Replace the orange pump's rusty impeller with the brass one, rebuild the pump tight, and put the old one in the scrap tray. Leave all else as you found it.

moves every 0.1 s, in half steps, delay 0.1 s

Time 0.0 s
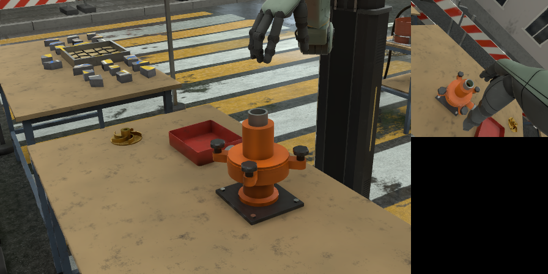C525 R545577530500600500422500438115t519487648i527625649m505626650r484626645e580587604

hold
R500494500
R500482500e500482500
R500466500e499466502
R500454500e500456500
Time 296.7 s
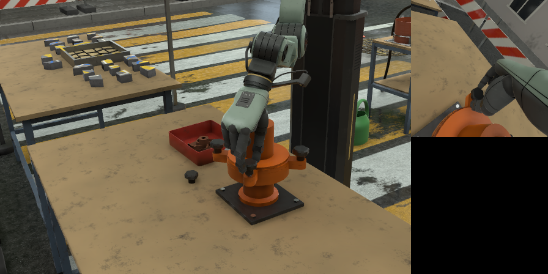C525 R519629488500600500441500420022t520528649i520585650m508554575r487551567e558587597

Rt501497500i500502500
Rt500494500i500506500m500499504r500499504
Ri500506500m500498508r500499506
Ri500503500m500499510r500499506
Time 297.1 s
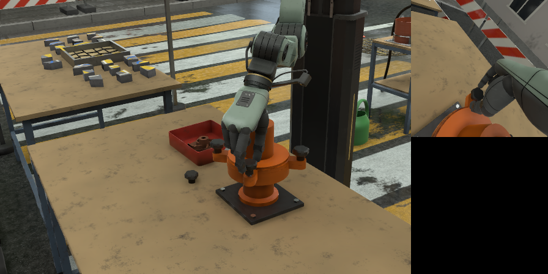C525 R519629488500600500441500420029t520523649i520590650m508553579r487550571e558587597

R500502500m500499508r500499507
Rm500500506r500499506
R500500500500496500500r500499505
R500498500500480500500r500499503
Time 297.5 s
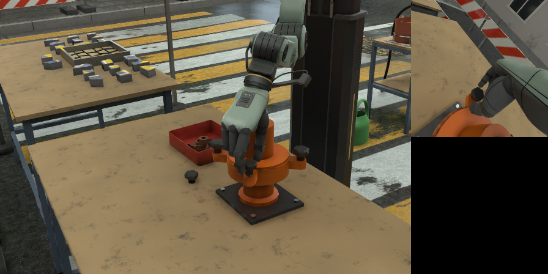C525 R520629488500600500442500419030t520522648i520590650m508552588r487549578e558587597

R500500496502468501500
R506502470500476500500m500500501
R510502443
R500500437
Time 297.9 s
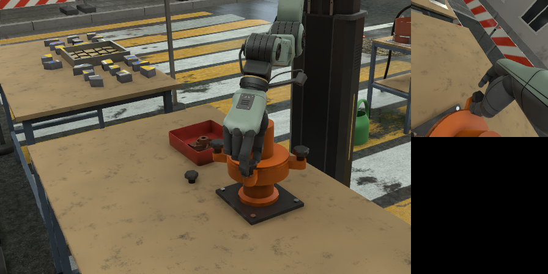C525 R521630482500600501455501410036t519516649i520590650m508552589r487548580e556583592

R479500447t500506500
R460500469t498508500
R445500493t496508499
R448500524t493505499
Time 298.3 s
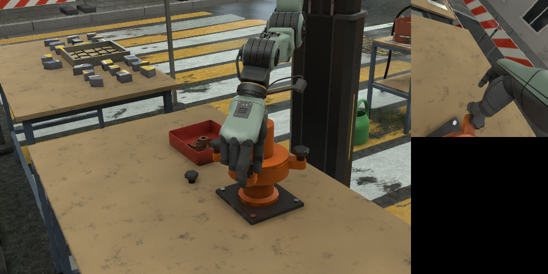C525 R517630474500600501455501411030t526522649i520590650m508552590r487548580e553576585

R465502545t491500499
R493504555t492494500
R522506551t495490501
R542506532t499487502
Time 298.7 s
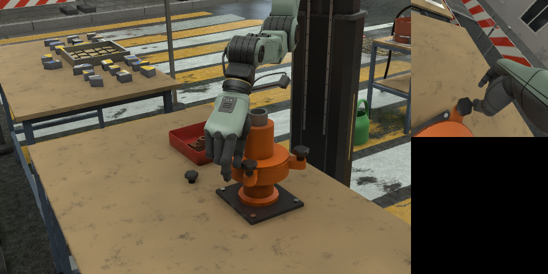C525 R511629484500600500455500411021t512531646i520590650m508552590r487548580e552582593

R554506509t504487503
R550506480t509491502
R535506457t513498502
R506504447t512504501
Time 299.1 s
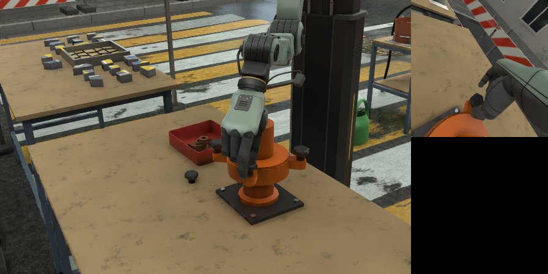C525 R521630481500600500456500410041t516511649i520590650m508552590r487548580e555582591

R476504455t508509500
R456500476t503510499
R448498501t499509499
R454498526t494507499
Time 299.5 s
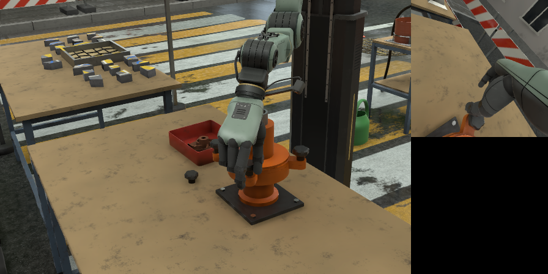C525 R516630474500600500455500411031t529521649i520590650m508552590r487548580e553576585

R468504547t491500500
R494506557t489494501
R523508554t490487502
R547508532t495482503
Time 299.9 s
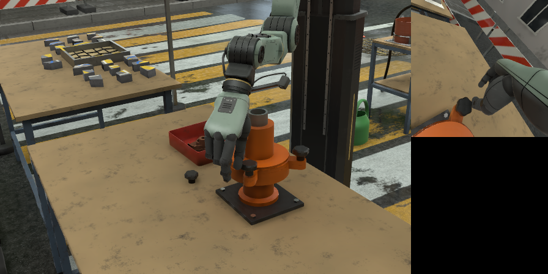C525 R511630484500600499455499411018t515534646i520590650m508552590r487548580e552582593

R560508505t501482502
R552508476t508487502
R532508453t512496501
R501504447t510503501
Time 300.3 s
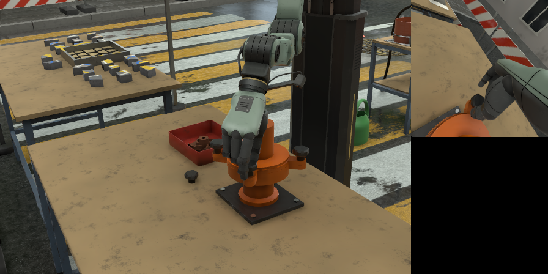C525 R521631481500600500455500410043t516509649i520590650m508552590r487548580e555582591

R472502457t507508500
R453498482t503510500
R448498506t498511500
R454500531t493508500
